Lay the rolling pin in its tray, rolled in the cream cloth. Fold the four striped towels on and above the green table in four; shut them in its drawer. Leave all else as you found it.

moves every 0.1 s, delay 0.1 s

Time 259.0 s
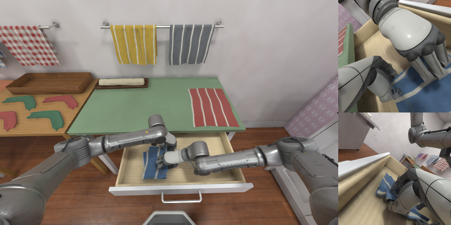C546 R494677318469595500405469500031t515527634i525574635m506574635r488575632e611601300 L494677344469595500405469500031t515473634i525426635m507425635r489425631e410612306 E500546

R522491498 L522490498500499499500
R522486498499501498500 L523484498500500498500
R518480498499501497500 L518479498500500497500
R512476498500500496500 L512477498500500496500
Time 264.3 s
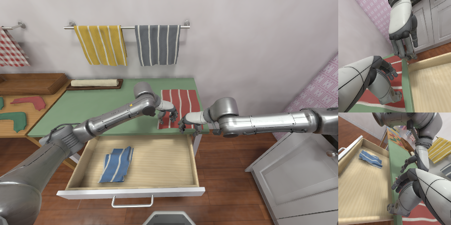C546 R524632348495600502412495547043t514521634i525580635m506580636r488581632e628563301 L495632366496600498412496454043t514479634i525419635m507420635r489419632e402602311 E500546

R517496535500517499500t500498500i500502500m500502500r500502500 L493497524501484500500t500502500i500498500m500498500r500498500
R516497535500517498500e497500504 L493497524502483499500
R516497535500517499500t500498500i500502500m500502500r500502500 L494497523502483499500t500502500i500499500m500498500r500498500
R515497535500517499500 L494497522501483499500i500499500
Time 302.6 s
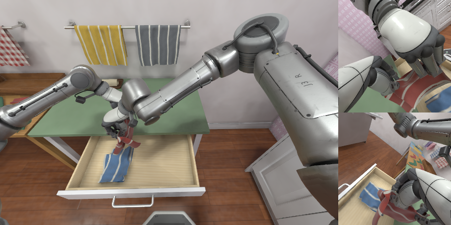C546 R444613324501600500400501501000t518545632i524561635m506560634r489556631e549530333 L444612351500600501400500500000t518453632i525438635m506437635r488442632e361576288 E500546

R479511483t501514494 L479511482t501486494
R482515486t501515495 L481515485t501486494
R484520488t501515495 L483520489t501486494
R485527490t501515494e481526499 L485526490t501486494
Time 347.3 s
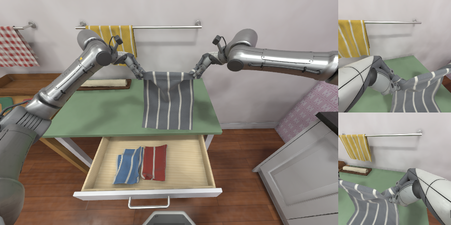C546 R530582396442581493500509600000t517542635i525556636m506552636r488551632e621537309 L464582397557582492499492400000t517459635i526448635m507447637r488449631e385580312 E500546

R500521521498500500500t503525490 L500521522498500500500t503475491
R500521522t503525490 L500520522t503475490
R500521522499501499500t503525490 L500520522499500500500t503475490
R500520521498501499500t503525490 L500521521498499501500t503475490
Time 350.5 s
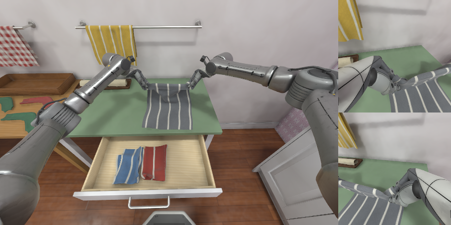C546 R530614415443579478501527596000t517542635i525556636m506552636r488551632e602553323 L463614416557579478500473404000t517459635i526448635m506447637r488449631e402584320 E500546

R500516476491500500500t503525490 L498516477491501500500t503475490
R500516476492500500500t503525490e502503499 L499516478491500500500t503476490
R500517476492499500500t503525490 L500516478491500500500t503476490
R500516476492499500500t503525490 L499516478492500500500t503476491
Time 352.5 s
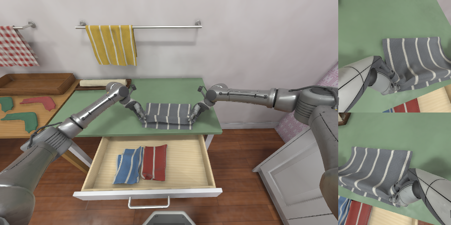C546 R529644375442561446501567574000t517542635i525556636m506552636r488551632e610563317 L462644379557561444499433426000t517459635i526448635m506447637r488449631e392599306 E500546

Rt503525490 Lt503476491
Rt503525490 Lt503476491
Rt503525490 Lt503476491
Rt502521492i497488496m500496497r500503500 Lt502479492i496509496m500506496r500498500
Rt500508496i499499498m500505498r500508500 Lt501492496i499496501m500496498r500491500
Rt499494499i500509500m500511499r500512500 Lt499505499i500487501m500487499r500485500
Rt498489499i500513500m500512500r500515500 Lt499509499i501484501m500485499
Rt498486500i500513499m500515501r500512500 Lt498511500i500483500m500487500r500491500
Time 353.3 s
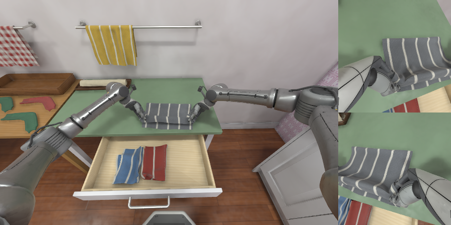C546 R529644375442561446501567574002t517542634i525561636m507560634r488560631e610563317 L461644379557561444499433426004t517460634i525441637m506439635r488438631e392599306 E500546

Rt499492500i500507499m500508500 Lt499507500i499492499m500494500r500494500
Rt500498500i500501499m500504500 Lt500502500i499498499m500499500
Ri500499500
Li500501500
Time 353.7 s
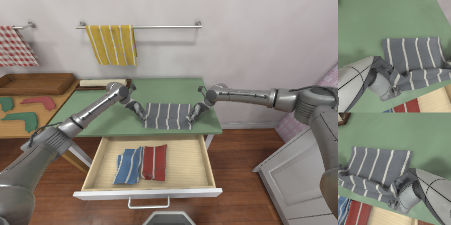C546 R529644375442561446501567574022t515532634i525569635m507570635r488570631e610563317 L461644379557561444499433426022t515468634i524430635m507431635r488430631e392599306 E500546

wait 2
R501499496 L499499496
R501499493t500499500i500501500r500501500 L499499493t500501500i500499500m500499500r500499500
R502499489 L498499489
R503498486m500501500 L496498487
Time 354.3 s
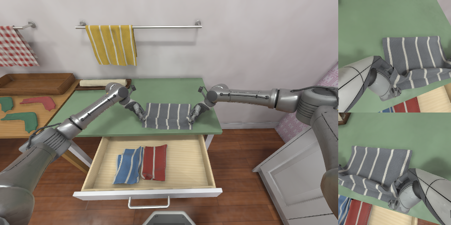C546 R529644373442561446501567574023t515531634i525570635m507570635r488571631e612563316 L461644376557561444499433426023t515469634i525430635m507430635r488429631e391600305 E500546

R506498484 L493498484501500500500
R508497483501500500500 L492498483
R511496483502500500500 L489497484502500500500
R513495485502500500500 L487496485502500499500
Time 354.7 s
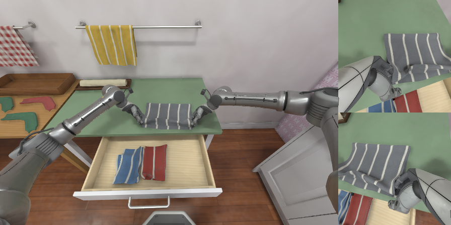C546 R532643367442562447501566575024t515531634i525570635m507571635r488571631e617561312 L458644371557562446500434425023t515469634i525430635m507430635r488429631e385601299 E500546

R513494488503500500500 L486494488503500499500
R512492491504500500500 L487492491504500500500
R511489493506499500500 L488489493506500500500
R510487494507499500500 L490486494507500500500
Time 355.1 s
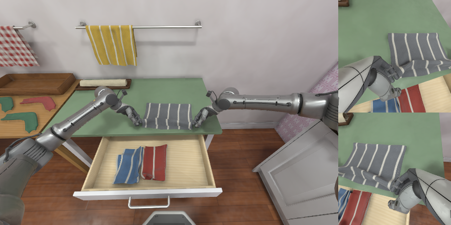C546 R537641363443565450501561579024t515531634i525570635m507571635r488571631e624558307 L452641367557565450500439421024t515469634i525430635m507430635r488429631e379601294 E500546

R509485495507500500500e511489490 L491484496507500500500
R508485496506500500500 L493485497506500500500
R506487498504500500500 L495488498504500500500
R503490499503500501500 L497491498503501500500
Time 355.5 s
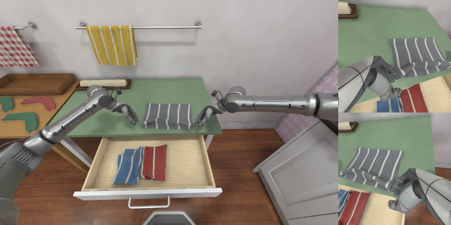C546 R541636363443569456501554584024t515531634i525570635m507571635r488571631e628554303 L449636366557569456500446416024t515469634i525430635m507430635r488429631e374599290 E500546

L498495499
L499497499
hold
hold
hold
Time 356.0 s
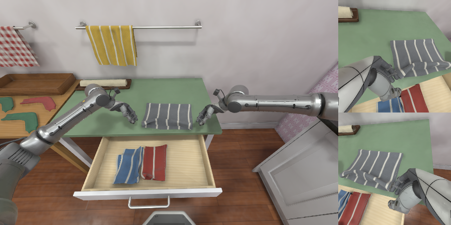C546 R541634363442569457501553585024t515531634i525570635m507571635r488571631e629554302 L449635366557570456499447415024t515469634i525430635m507430635r488429631e374599290 E500546

B507500499
B518500498
B526500498
R500502503 B524500498
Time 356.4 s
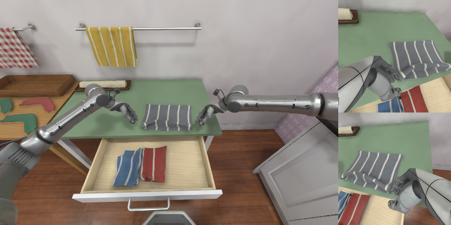C545 R541634364442569457501553585024t515531634i525570635m507571635r488571631e629554304 L449634367557570456499447415024t515469634i525430635m507430635r488429631e374599291 E500546

B515500499
hold
hold
hold
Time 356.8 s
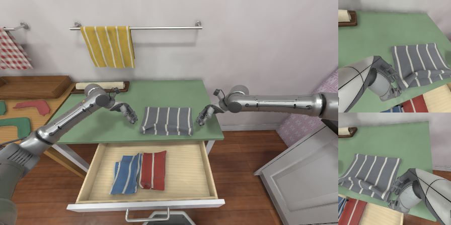C546 R541634362442569457500553585024t515531634i525570635m507571635r488571631e629553301 L449634366556570456499447415024t515469634i525430635m507430635r488429631e373599289 E500546

hold
hold
hold
hold
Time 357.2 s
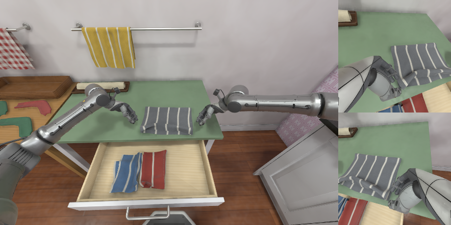C546 R541635363442569457501553585024t515531634i525570635m507571635r488571631e629554302 L449635366557570456499447415024t515469634i525430635m507430635r488429631e374599289 E500546

hold
hold
hold
R499498500501498500500t500499500 L501498501501502500500m500499500
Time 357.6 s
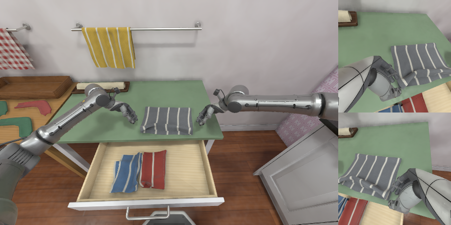C546 R541634363442569457501553585024t515531634i525570635m507571635r488571631e629554302 L449635366557570456499447415024t515469634i525430635m507430635r488429631e374599290 E500546

R499497499503496499500i500501500m500501500r500501500 L502496502503504501500t500501500i500499500m500498500r500499500
R499495499504493498500t500499500 L504494504504507502500
R499493499505490498500t500498500i500502500m500502500r500502500 L505493505505510502500t500502500i500498500r500498500
R497492500507487498500i500502500 L506492507507512502500m500499500
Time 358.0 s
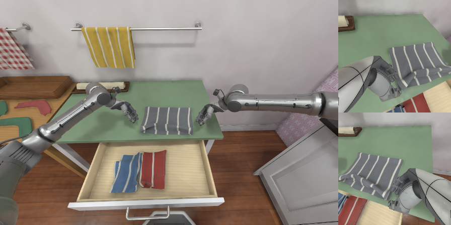C546 R541633363448573455494549587026t515530634i525571635m507572635r488572631e628553303 L450633368551573454492451413026t515470634i525428635m507428635r488428631e375597293 E500546

R496492501508486497500t500498500i500502500r500502500 L507492508508513502500t500502500i500498500m500499500r500498500
R495492501508486497500t500498500i500502500m500501500r500502500 L509491509508514503500t500502500i500498500m500498500
R495491501508486497500i500502500m500502500 L509492509508514503500
R494492500509486497500t500498500i500502500r500502500 L509492509509514503500t500502500i500498500m500498500r500498500
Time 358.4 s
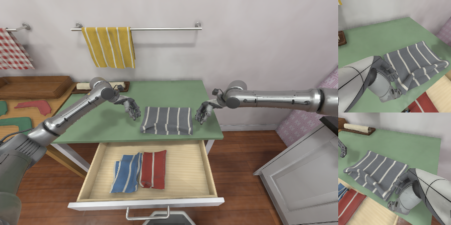C546 R540630363460580455478540589030t515527634i525574635m507574635r488574631e627551304 L453630372539580454476460411030t515473634i525426635m507426635r488426631e378595298 E500546

R494493500509485497500m500502500 L509493509509514503500
R493495500508485497500t500498500i500502500m500502500r500502500 L510494509508514503500t500502500i500498500m500498500r501497500
R493495501508486497500t500498500 L511495509508514502500
R492496501508486497500t500497500i500502500m500502500r501502500 L511496509508514502500t500503500i500498500m500497500r500498500
